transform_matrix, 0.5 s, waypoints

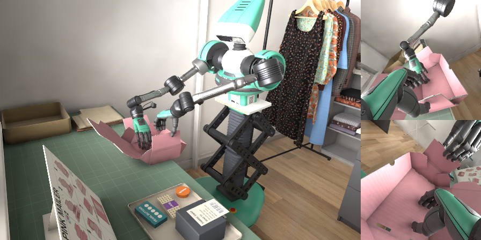R 584 -49 778, 1 0 -100, 6 100 0, 48, tips 15 16 125, 21 78 126, 4 80 126, -13 80 122, -27 82 109. L 545 110 909, 3 -13 -99, -17 98 -14, 50, tips 15 -15 124, 21 -79 125, 4 -79 125, -13 -80 122, -27 -82 109. Base. Camera 1115 1079 1440, -51 -77 -39, -84 54 3
right matrix: -0.998 0.057 0.008 0.584 0.057 0.998 0.001 -0.049 -0.008 0.002 -1.000 0.778; gripper: 0.048; thumb: 0.015 0.016 0.125; index: 0.021 0.078 0.126; middle: 0.004 0.080 0.126; ring: -0.013 0.080 0.122; little: -0.027 0.082 0.109
left matrix: -0.985 -0.171 0.030 0.545 -0.173 0.976 -0.133 0.110 -0.006 -0.136 -0.991 0.909; gripper: 0.050; thumb: 0.015 -0.015 0.124; index: 0.021 -0.079 0.125; middle: 0.004 -0.079 0.125; ring: -0.013 -0.080 0.122; little: -0.027 -0.082 0.109
base: 0.000 0.000 0.000

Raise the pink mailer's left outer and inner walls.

right matrix: -0.998 0.060 -0.004 0.581 0.060 0.998 -0.009 -0.053 0.004 -0.009 -1.000 0.760; gripper: 0.047; thumb: 0.016 0.017 0.125; index: 0.020 0.078 0.126; middle: 0.004 0.079 0.126
left matrix: -0.986 -0.167 0.026 0.555 -0.169 0.978 -0.121 0.050 -0.005 -0.123 -0.992 0.897; gripper: 0.048; thumb: 0.015 -0.016 0.125; index: 0.021 -0.080 0.126; middle: 0.004 -0.080 0.125
